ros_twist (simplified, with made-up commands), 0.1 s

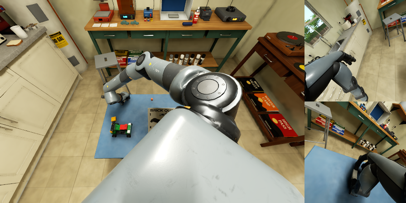R 583 -227 -1, 1 0 -100, 34 -94 1, 15, tips 17 24 107, 26 66 109, 6 44 73, -13 40 65. L 433 471 413, 1 0 -100, -100 0 -1, 96, tips 17 13 122, 29 -106 123, 6 -107 125, -18 -107 121. Base. Head -46 58. Camera 98 -50 720, 37 -39 -85, -72 -69 0

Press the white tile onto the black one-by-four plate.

right_twist: {linear: {x: -0.001, y: 0.003, z: 0.071}, angular: {x: 0.00, y: 0.00, z: 0.00}}
right_gripper: {position: 0.000}
right_thumb: {thumb_x: 0.001, thumb_y: 0.020, thumb_z: 0.002}
right_index: {index_x: 0.000, index_y: -0.020, index_z: -0.003}
right_middle: {middle_x: 0.000, middle_y: 0.001, middle_z: -0.017}
right_ring: {ring_x: 0.000, ring_y: 0.001, ring_z: -0.016}
left_twist: {linear: {x: 0.000, y: 0.000, z: 0.000}, angular: {x: 0.00, y: 0.00, z: 0.00}}
left_gripper: {position: 0.096}
left_thumb: {thumb_x: 0.000, thumb_y: 0.000, thumb_z: 0.000}
left_index: {index_x: 0.000, index_y: 0.000, index_z: 0.000}
left_middle: {middle_x: 0.000, middle_y: 0.000, middle_z: 0.000}
left_ring: {ring_x: 0.000, ring_y: 0.000, ring_z: 0.000}
cmd_vel: {linear: {x: 0.000, y: 0.000}, angular: {z: 0.00}}
head: {pan: 0.00, tilt: 0.00}
